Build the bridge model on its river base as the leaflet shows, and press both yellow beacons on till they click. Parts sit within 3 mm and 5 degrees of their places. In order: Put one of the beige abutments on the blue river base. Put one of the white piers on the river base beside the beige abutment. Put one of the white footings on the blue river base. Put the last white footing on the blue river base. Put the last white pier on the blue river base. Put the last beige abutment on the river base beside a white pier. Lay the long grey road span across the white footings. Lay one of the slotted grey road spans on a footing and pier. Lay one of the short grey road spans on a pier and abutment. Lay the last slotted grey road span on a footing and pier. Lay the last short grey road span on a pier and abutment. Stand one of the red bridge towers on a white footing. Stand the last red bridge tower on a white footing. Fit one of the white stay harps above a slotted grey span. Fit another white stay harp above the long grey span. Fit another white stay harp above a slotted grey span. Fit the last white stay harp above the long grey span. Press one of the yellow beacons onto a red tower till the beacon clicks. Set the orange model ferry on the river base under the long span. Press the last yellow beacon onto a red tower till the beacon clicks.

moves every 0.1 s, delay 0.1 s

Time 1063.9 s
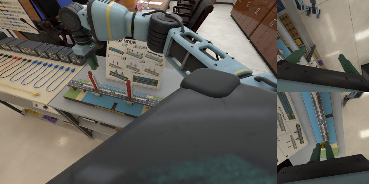C551 R441582360500600500471500404017e518534341 L394552243499600501422500438110e373525173 E462551

R482506503
R490507503
R494505502
R497503501
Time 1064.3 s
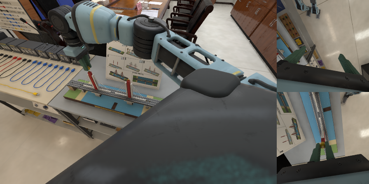C551 R433585361500600501471501404017e506535334 L394552243499600501422500438110e373525173 E462551

hold
hold
hold
R501501500
R501503500
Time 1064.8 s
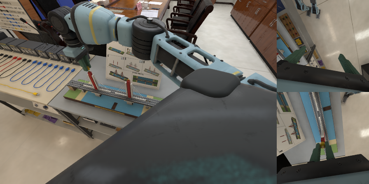C551 R433585361499600501471501404017e505535334 L394552243499600501422500438110e373525173 E462551

R501504500
R501504499499500500500
R500504499
R500504500
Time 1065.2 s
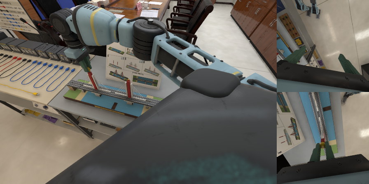C551 R433587361499600500471500404017e506536334 L394552243499600501422500438110e373525173 E462551

R500505500
R500505500
R500504500
R500504500
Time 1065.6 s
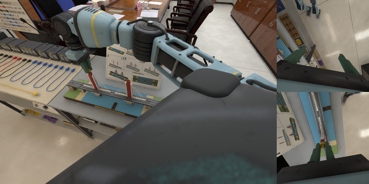C551 R433589361499600500471500404017e506538334 L394552243499600501422500438110e373525173 E462551

R500504500
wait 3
R500505500
R500508500
R500510500
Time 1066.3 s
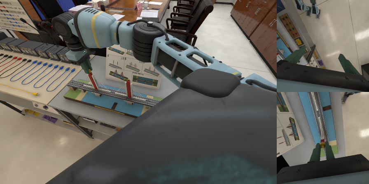C551 R433589361499600500471500404017e506538335 L394552243499600501422500438110e373525173 E462551

R500512500
R500513501e501502501
R501515501e501503501
R501518501
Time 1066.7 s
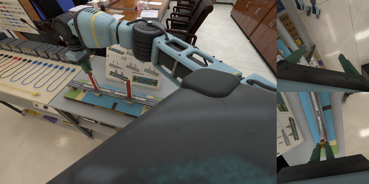C551 R433589361499600501471500404017e505537335 L394552243499600501422500438110e373525174 E462551

R500501501 L499501502
R500501501
R499501501500500500500
hold
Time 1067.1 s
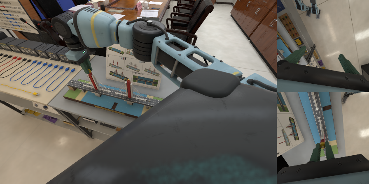C551 R433589361499600500471500404017e506537334 L394553242499600501422500438110e373525173 E462551

hold
hold
R501501500500500500515
hold
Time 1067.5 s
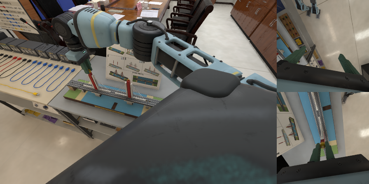C551 R433589361499600500471500404017e506537334 L394552243499600501422500438110e373525173 E462551

L500500500
hold
R500498501
R501494501
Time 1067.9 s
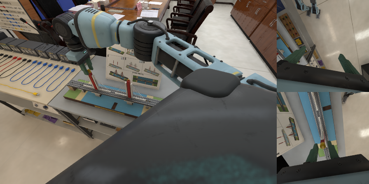C551 R433590361499600500471500404032e506537335 L394552243499600501422500438110e373525173 E462551

R501489500
R502485499
R506481499
R512478500500500499500
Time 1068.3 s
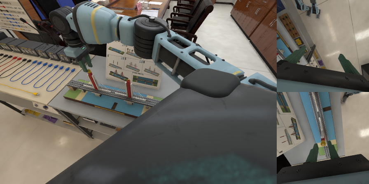C551 R434584361499600501471500404032e507535335 L394552243499600501422500438110e373525173 E462551

R523481499500499499500
R538490497
R549497497500499500500e555497523
R556501497
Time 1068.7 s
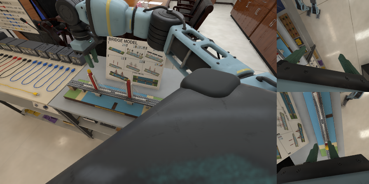C551 R447577360500600501472501404032e518532341 L394553243499600501422500438110e373525173 E462551

R560503496499498500500
R562506496
R562505496499499499500
R561505496499499499500e560503500
